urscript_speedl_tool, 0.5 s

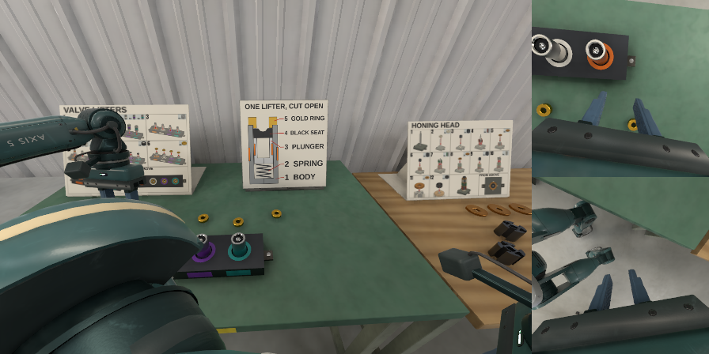R 248 319 38, 0 100 1, 78 0 62, 30. L -344 309 313, -3 96 -27, -99 0 11, 47. Base. Head 42 33. Camera 385, 0 54 84, 100 0 0

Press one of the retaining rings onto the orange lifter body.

speedl(in_tool([0.000, 0.000, 0.000, 0.00, 0.00, 0.00]), a=5) # right
rq_move(186) # right
speedl(in_tool([-0.118, 0.090, 0.005, 0.07, 0.00, -0.28]), a=5) # left
rq_move(135) # left
set_base([0.000, 0.000, 0.000])
set_head([0.00, 0.00])
